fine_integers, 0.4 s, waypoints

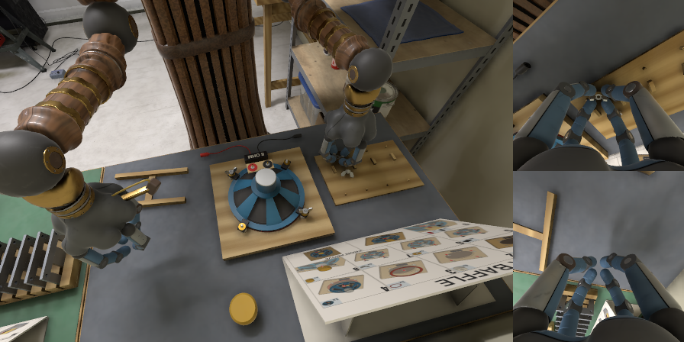R 585 -381 103, 1 -1 -100, 76 -65 2, 17, tips 0 -18 179, 18 0 179, 0 18 179, -18 0 179. L 530 202 26, 0 1 -100, -4 100 1, 21, tips 0 21 179, 20 0 179, -1 -20 178, -21 0 178. Base. Camera 860 -173 621, -53 18 -83, 39 92 -4
58535,-38065,10294,28408,13066,92,1693,0,-1833,17908,1769,-29,17871,-7,1820,17886,-1767,-40,17871,52953,20174,2616,-695,31404,138,2099,0,2067,17897,2005,26,17889,-57,-1992,17841,-2098,32,17843,0,0,0

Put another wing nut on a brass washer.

58448,-38012,10315,28409,13065,96,1696,0,-1838,17907,1807,-28,17890,-7,1870,17852,-1805,-38,17890,52913,20149,2600,-929,31393,177,978,0,1413,17906,1338,27,17904,-1,-1405,17885,-1479,31,17894,3,7,3
